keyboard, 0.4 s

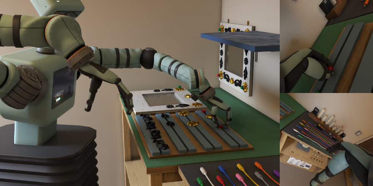R -80 233 786, 0 100 0, 98 0 -21, 81, tips 13 -10 103, 18 89 104, 3 90 105. L 297 462 1288, 0 100 0, -97 0 25, 9, tips 13 -28 104, 20 -51 105, 5 -49 105. Base. Camera 495, -1 24 97, 100 3 0

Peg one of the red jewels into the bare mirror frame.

L> r4 x9
